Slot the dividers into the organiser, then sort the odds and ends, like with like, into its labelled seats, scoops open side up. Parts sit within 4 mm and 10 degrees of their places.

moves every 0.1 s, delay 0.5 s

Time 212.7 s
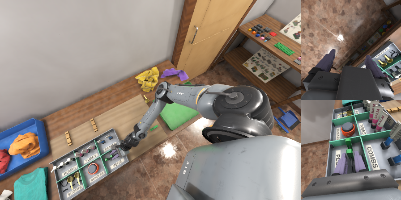C565 R435719247433562459448500585025e521629321 L421691163500600500412500548094e505649145

R520485514498502498500
R521487514496504497505
R523491514490509493500
R525495517484515488500e525494517
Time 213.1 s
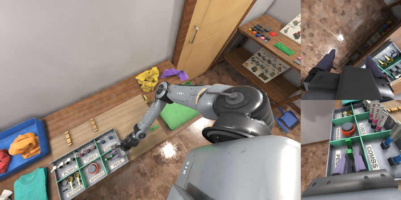C565 R437718247433561459448500585025e522628322 L421691163499600500412500548094e505649145

R528498519480520485500e529495516
R528498520478524483500e532495514
R529499520477525482500
R528500520477526483500
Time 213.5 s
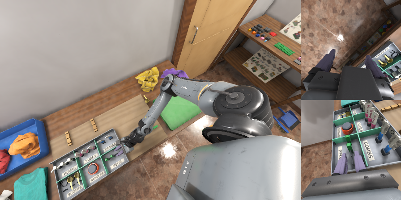C565 R446712253434562459455510589025e530624331 L421691163500600500412500548094e505649145

R528501520477526483500
R529501520477526482500
R528501521477527483500
R528501520477527483500
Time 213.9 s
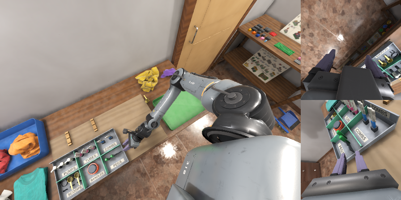C565 R458711262436566461494547588030e544622338 L421690163500600500412500548094e505649145

R529502520478527483500
R528502521479527483500
R528502520479528484500
R528502520479529484500e520485506
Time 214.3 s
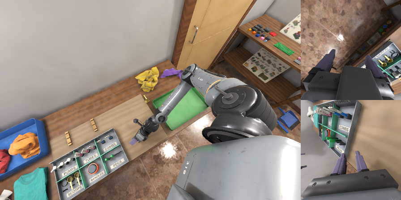C565 R471711271438569463541569560030e558618341 L421691163500600500412500548094e505649145

R528502520479529484500
R527502521479529484500
R527504519480529484500
R525504517480529484500
